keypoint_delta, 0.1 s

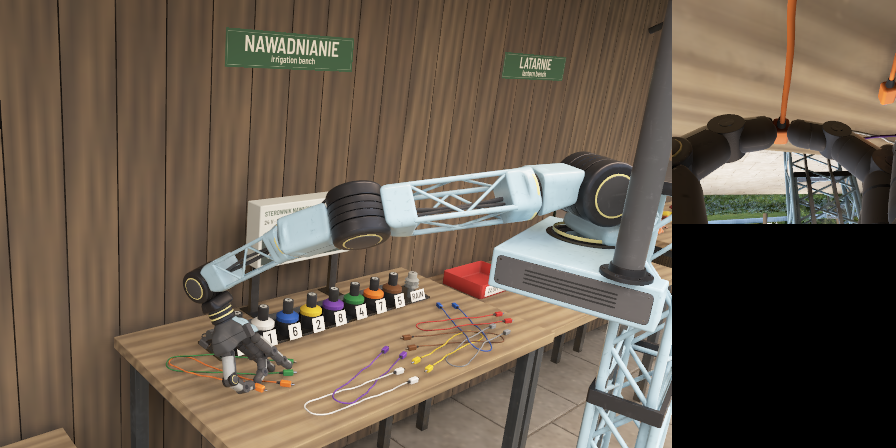R -128 815 1368, 48 86 -16, 46 -9 88, 7, tips 0 -18 158, 30 104 173, 0 13 160, -30 101 175. Camera 868, 2 28 96, 100 -8 0

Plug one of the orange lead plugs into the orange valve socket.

R496451500511498521504497507t500509495i500503498m500484491r500506496
